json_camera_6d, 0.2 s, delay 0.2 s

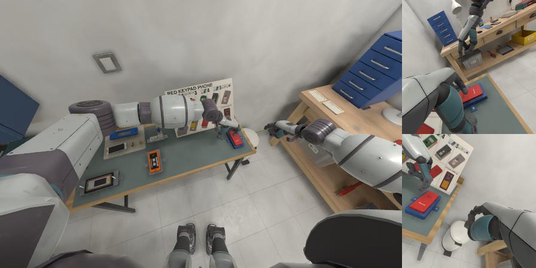R 430 24 784, -1 57 82, -15 -82 56, 0, tips 44 96 117, 40 136 150, 7 50 80. L 163 14 805, 5 65 76, -94 29 -20, 40, tips 21 -16 146, 22 -99 147, 9 -54 93. Base. Head 2 56. Camera 758, 0 -56 -83
{"right": {"position": [0.430, 0.024, 0.784], "rotation": [-0.989, 0.120, -0.088, -0.149, -0.816, 0.559], "gripper": 0.000, "thumb": [0.044, 0.096, 0.117], "index": [0.040, 0.136, 0.150], "middle": [0.007, 0.050, 0.080]}, "left": {"position": [0.163, 0.014, 0.805], "rotation": [0.348, 0.698, -0.625, -0.936, 0.292, -0.195], "gripper": 0.040, "thumb": [0.021, -0.016, 0.146], "index": [0.022, -0.099, 0.147], "middle": [0.009, -0.054, 0.093]}, "base": [0.000, 0.000, 0.000], "head": [0.034, 0.977]}

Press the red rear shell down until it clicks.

{"right": {"position": [0.430, 0.024, 0.784], "rotation": [-0.989, 0.121, -0.087, -0.149, -0.816, 0.559], "gripper": 0.000, "thumb": [0.044, 0.096, 0.117], "index": [0.040, 0.135, 0.150], "middle": [0.007, 0.050, 0.080]}, "left": {"position": [0.077, 0.037, 0.771], "rotation": [0.346, 0.695, -0.630, -0.937, 0.288, -0.197], "gripper": 0.046, "thumb": [0.022, -0.012, 0.152], "index": [0.022, -0.103, 0.153], "middle": [0.009, -0.054, 0.093]}, "base": [0.000, 0.000, 0.000], "head": [0.032, 0.977]}
